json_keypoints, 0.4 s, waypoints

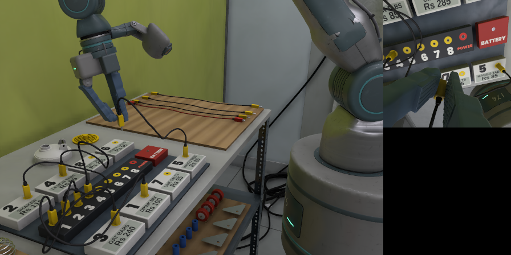R 566 27 1027, -25 6 -97, -77 -62 16, 10. Base. Camera 395 750 1283, 2 -93 -36, -100 -2 0
{"arm": {"points": [595.9, 18.9, 1142.8, 578.1, 35.9, 1024.4, 554.6, 17.1, 1029.1]}, "base": [0.0, 0.0, 0.000]}

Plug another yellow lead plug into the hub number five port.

{"arm": {"points": [635.7, 60.1, 1093.2, 612.9, 93.7, 979.8, 599.0, 78.7, 980.0]}, "base": [0.2, 0.4, 0.000]}
